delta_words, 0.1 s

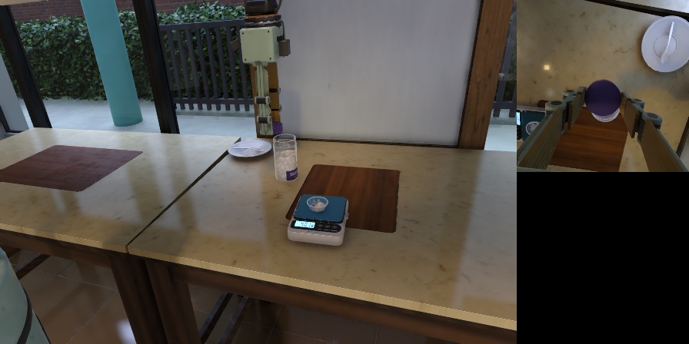R 6 303 938, 0 100 0, 32 0 95, 65. Camera 476, -4 43 90, 100 9 0

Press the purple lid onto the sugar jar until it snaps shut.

R right 14 down 4 near 1 tipaway 0 close 10
